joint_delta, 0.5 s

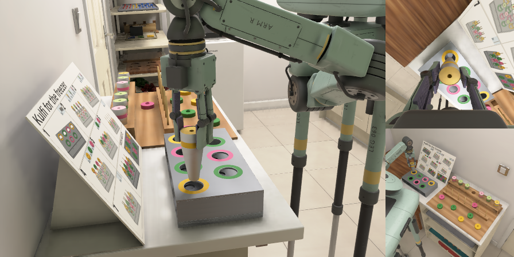R joints -64 110 68 87 69 112 120, 699 143 1035, 0 1 -100, 48 -88 -1, 43. Torso joints 579. Base. Camera 998 686 1296, -45 -81 -37, -86 50 -4

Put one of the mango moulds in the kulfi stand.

R491499516517496478498496 B500500500
